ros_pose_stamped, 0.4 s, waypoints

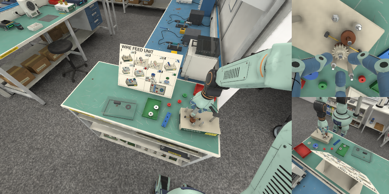R 430 65 943, 1 1 -100, -13 99 1, 29, tips 0 -23 147, 19 11 146, -19 12 147. Base. Camera 41 232 1525, 55 18 -82, 31 -95 0
pose: {position: {x: 0.4302, y: 0.0646, z: 0.9425}, orientation: {x: -0.067, y: 0.998, z: 0.003, w: 0.004}}
gripper: {position: 0.0292}
thumb: {thumb_x: 0.0000, thumb_y: -0.0229, thumb_z: 0.1470}
index: {index_x: 0.0194, index_y: 0.0109, index_z: 0.1462}
middle: {middle_x: -0.0194, middle_y: 0.0115, middle_z: 0.1468}
base: {forward: 0.0000, left: 0.0000, turn_left: 0.000}

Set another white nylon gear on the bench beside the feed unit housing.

pose: {position: {x: 0.4304, y: 0.0648, z: 0.9072}, orientation: {x: -0.067, y: 0.998, z: 0.003, w: 0.004}}
gripper: {position: 0.0295}
thumb: {thumb_x: 0.0000, thumb_y: -0.0229, thumb_z: 0.1468}
index: {index_x: 0.0198, index_y: 0.0110, index_z: 0.1461}
middle: {middle_x: -0.0194, middle_y: 0.0114, middle_z: 0.1469}
